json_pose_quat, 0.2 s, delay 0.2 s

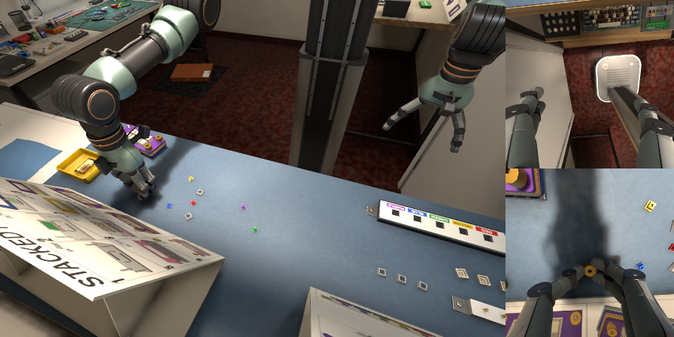R 527 -307 19, 0 0 -100, 5 100 0, 8, tips 0 -15 146, 12 10 147, -12 10 147. L 173 263 62, -1 -1 -100, -13 -99 1, 126, tips 0 75 145, 12 -74 147, -12 -74 147. Base. Camera 749 74 471, -61 -27 -75, -37 93 -3
{"right": {"position": [0.527, -0.307, 0.019], "rotation": [0.001, 0.026, 1.000, 0.000], "gripper": 0.008, "thumb": [0.000, -0.015, 0.146], "index": [0.012, 0.010, 0.147], "middle": [-0.012, 0.010, 0.147]}, "left": {"position": [0.173, 0.263, 0.062], "rotation": [0.004, 0.998, -0.066, -0.004], "gripper": 0.126, "thumb": [0.000, 0.075, 0.145], "index": [0.012, -0.074, 0.147], "middle": [-0.012, -0.074, 0.147]}, "base": [0.000, 0.000, 0.000]}

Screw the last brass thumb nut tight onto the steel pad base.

{"right": {"position": [0.527, -0.308, 0.019], "gripper": 0.000, "thumb": [0.000, 0.001, 0.138], "index": [0.012, -0.001, 0.142], "middle": [-0.012, -0.002, 0.142]}}
